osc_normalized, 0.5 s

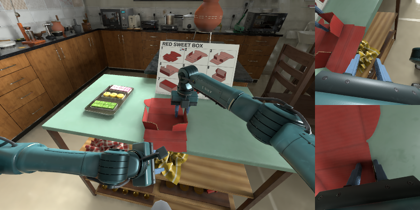R 610 -99 14, 3 2 -100, -2 -100 -2, 34. L 374 1 4, 49 -48 -73, -86 -10 -51, 42. Base. Camera 115 2 444, 80 2 -60, 2 -100 0

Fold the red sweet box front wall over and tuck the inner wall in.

[0.000, 0.000, 0.000, 0.000, 0.000, 0.000, 0.38, -0.017, -0.011, -0.053, 0.045, -0.039, -0.110, 0.24, 0.000, 0.000, 0.000]
